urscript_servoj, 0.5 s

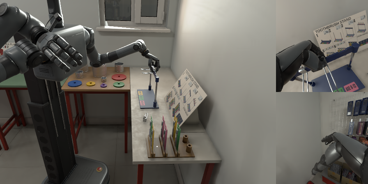R joints -31 66 80 144 -117 82 -97, 393 -375 577, 75 11 -65, 45 -80 39, 96, tips 17 -13 122, 29 106 123, 6 107 125, -18 107 121. L joints -12 36 25 119 47 -73 24, 480 470 244, 15 -30 -94, -93 -36 -4, 7, tips 17 -34 123, 24 -58 125, 6 -57 124, -14 -43 56. Torso joints 775. Base. Camera 723 -864 772, -23 85 -47, 96 28 3
servoj([-0.5449, 1.1465, 1.3974, 2.5095, -2.0348, 1.4287, -1.6843]) # right
rq_move(0) # right
set_thumb([0.017, -0.013, 0.122]) # right
set_index([0.029, 0.106, 0.123]) # right
set_middle([0.006, 0.107, 0.125]) # right
set_ring([-0.018, 0.107, 0.121]) # right
servoj([-0.2133, 0.6292, 0.4283, 2.0849, 0.8162, -1.2745, 0.4258]) # left
rq_move(235) # left
set_thumb([0.017, -0.034, 0.123]) # left
set_index([0.024, -0.058, 0.125]) # left
set_middle([0.006, -0.057, 0.124]) # left
set_ring([-0.014, -0.043, 0.056]) # left
set_torso([0.775])
set_base([0.000, 0.000, 0.0000])

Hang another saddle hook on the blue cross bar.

rq_move(199) # left
set_thumb([0.017, -0.025, 0.123]) # left
set_index([0.026, -0.067, 0.125]) # left
set_middle([0.006, -0.066, 0.124]) # left
set_ring([-0.014, -0.042, 0.059]) # left
